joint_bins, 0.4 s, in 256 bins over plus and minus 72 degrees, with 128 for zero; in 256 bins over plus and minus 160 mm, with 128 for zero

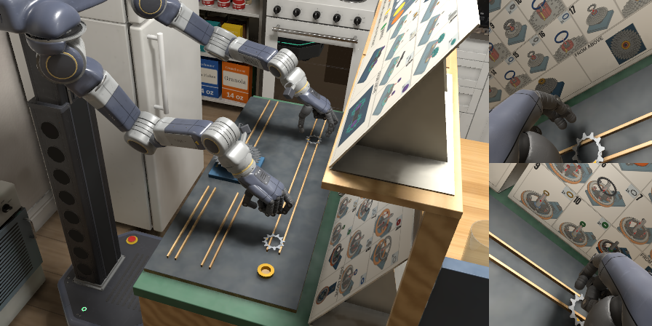R joints -34 37 51 88 -16 -76 -22, 579 -199 67, 0 0 -100, 100 0 0, 31, tips 16 15 108, 16 78 107, 6 43 74, -10 40 66, -21 39 60. L joints 39 53 -72 78 25 -68 44, 619 215 57, 1 0 -100, -99 -16 -1, 65, tips 15 -7 125, 24 -86 126, 6 -87 126, -10 -40 66, -21 -39 60. Torso joints 663. Base. Camera 780 -1077 899, -23 76 -61, 95 30 3

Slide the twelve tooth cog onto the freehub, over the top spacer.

145 136 127 112 131 134 116 82 128 128 128 128 128 128 128 128 128 128 128 128 128 128 128 128 128 128 128 128 128 128 172 128 128 128 128 128 128 128 128 128 128 128 128 128 128 128 127 128 128 128
